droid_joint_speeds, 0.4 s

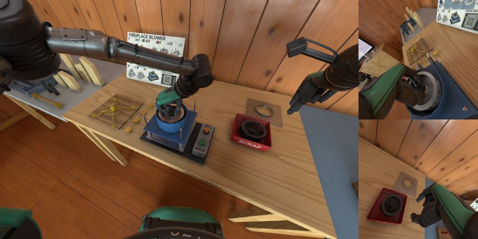R joints 108 82 -87 131 -117 94 -100, 441 -324 228, 0 0 -100, 82 -57 0, 20, tips 15 23 125, 15 71 126, 6 43 74, -10 40 66, -21 39 60. L joints 117 15 -113 97 88 -102 149, 479 66 143, 1 -1 -100, -31 -95 0, 20, tips 15 -27 124, 24 -63 126, 7 -62 126, -10 -40 66, -21 -39 59. Torso joints 235. Base. Head 4 41. Camera 142 6 483, 66 5 -75, 7 -100 -1

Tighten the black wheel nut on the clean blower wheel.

[0.02, -0.01, 0.02, 0.00, 0.02, 0.02, -0.01, 0.80, 0.000, 0.000, 0.000, 0.000, 0.000, 0.000, 0.000, 0.000, 0.000, 0.000, 0.000, 0.000, 0.000, 0.000, 0.000, 0.19, 0.35, -0.09, 0.61, -0.56, 0.52, -0.94, 0.98, 0.003, -0.054, -0.016, -0.004, 0.015, -0.008, -0.002, 0.011, -0.009, 0.000, -0.001, -0.008, 0.002, 0.000, -0.009, -0.007, 0.000, 0.000, 0.000, 0.00, 0.00]
